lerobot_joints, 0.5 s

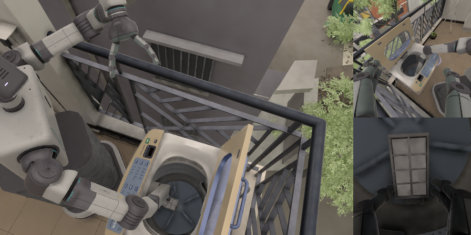R joints 62 41 -122 63 -120 31 10, 394 -394 418, 9 -17 -98, -71 -70 6, 77, tips 0 -46 146, 12 47 147, -12 47 147. L joints 104 10 -43 73 -74 90 -125, 483 -112 1364, -8 -79 -61, -96 22 -15, 126, tips 0 75 145, 12 -74 147, -12 -74 147. Torso joints 214. Camera 397 -613 2001, 18 39 -90, 90 -43 0
{"right_j1.pos": 61.7, "right_j2.pos": 41.3, "right_j3.pos": -122.0, "right_j4.pos": 63.2, "right_j5.pos": -120.4, "right_j6.pos": 31.1, "right_j7.pos": 10.3, "right_grip.pos": 61, "right_thumb_x.pos": 0.0, "right_thumb_y.pos": -46.5, "right_thumb_z.pos": 146.0, "right_index_x.pos": 11.5, "right_index_y.pos": 47.1, "right_index_z.pos": 146.8, "right_middle_x.pos": -11.5, "right_middle_y.pos": 47.2, "right_middle_z.pos": 146.8, "left_j1.pos": 103.7, "left_j2.pos": 9.8, "left_j3.pos": -43.1, "left_j4.pos": 73.2, "left_j5.pos": -74.4, "left_j6.pos": 90.0, "left_j7.pos": -125.1, "left_grip.pos": 100, "left_thumb_x.pos": 0.0, "left_thumb_y.pos": 75.1, "left_thumb_z.pos": 145.4, "left_index_x.pos": 11.5, "left_index_y.pos": -74.1, "left_index_z.pos": 146.5, "left_middle_x.pos": -11.5, "left_middle_y.pos": -74.1, "left_middle_z.pos": 146.5, "t1.pos": 214.3}

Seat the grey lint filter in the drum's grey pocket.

{"right_j1.pos": 61.7, "right_j2.pos": 41.3, "right_j3.pos": -122.0, "right_j4.pos": 63.2, "right_j5.pos": -120.4, "right_j6.pos": 31.1, "right_j7.pos": 10.3, "right_grip.pos": 50, "right_thumb_x.pos": 0.0, "right_thumb_y.pos": -43.1, "right_thumb_z.pos": 146.0, "right_index_x.pos": 11.5, "right_index_y.pos": 36.4, "right_index_z.pos": 146.8, "right_middle_x.pos": -11.5, "right_middle_y.pos": 36.4, "right_middle_z.pos": 146.8, "left_j1.pos": 103.7, "left_j2.pos": 9.8, "left_j3.pos": -43.1, "left_j4.pos": 73.3, "left_j5.pos": -74.4, "left_j6.pos": 90.0, "left_j7.pos": -125.1, "left_grip.pos": 100, "left_thumb_x.pos": 0.0, "left_thumb_y.pos": 75.2, "left_thumb_z.pos": 145.4, "left_index_x.pos": 11.5, "left_index_y.pos": -74.1, "left_index_z.pos": 146.5, "left_middle_x.pos": -11.5, "left_middle_y.pos": -74.1, "left_middle_z.pos": 146.5, "t1.pos": 214.3}
